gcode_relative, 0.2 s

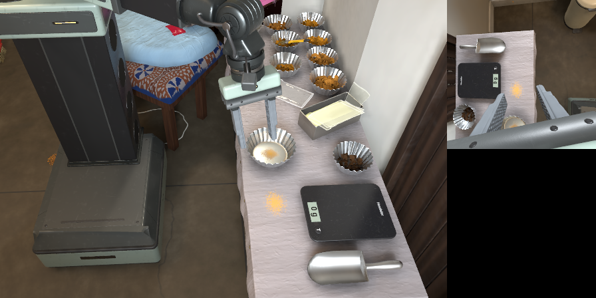R 464 570 297, 21 15 -97, 22 -97 -10, 56. Camera 1031 477 907, -66 3 -75, 5 100 0

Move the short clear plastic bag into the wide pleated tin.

G91 G1 X-32.9 Y34.6 Z1.4 A0.4 B-0.8 C1.8 S55.9
